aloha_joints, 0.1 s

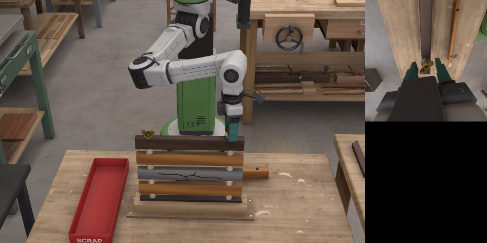R joints 29 81 -76 109 86 -106 159, 832 146 1071, 0 0 -100, -98 -17 0, 47. Torso joints 456. Base. Camera 2206 86 1967, -85 -6 -53, -6 100 -2
[0.504, 1.417, -1.332, 1.907, 1.503, -1.843, 2.772, 0.50, 0.456, 0.000, 0.000, 0.000]

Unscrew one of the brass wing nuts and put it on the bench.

[0.540, 1.695, -1.556, 1.906, 1.693, -1.545, 2.948, 0.50, 0.453, 0.000, 0.000, 0.000]
